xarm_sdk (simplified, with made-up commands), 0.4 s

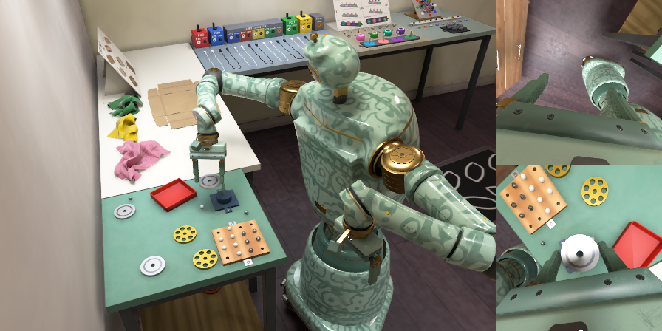R 467 -195 120, 18 26 -95, 82 -57 0, 71. L 313 320 136, -9 0 -100, 0 -100 0, 110. Base. Camera 843 780 924, -38 -71 -59, -87 50 -4
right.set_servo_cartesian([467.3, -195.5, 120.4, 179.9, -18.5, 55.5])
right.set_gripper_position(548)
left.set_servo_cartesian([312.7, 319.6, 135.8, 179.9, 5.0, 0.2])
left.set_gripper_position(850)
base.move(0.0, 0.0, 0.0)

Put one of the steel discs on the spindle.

right.set_servo_cartesian([461.2, -196.4, 118.9, 180.1, -18.4, 55.4])
right.set_gripper_position(472)
left.set_servo_cartesian([313.1, 319.6, 135.8, 179.9, 5.0, 0.2])
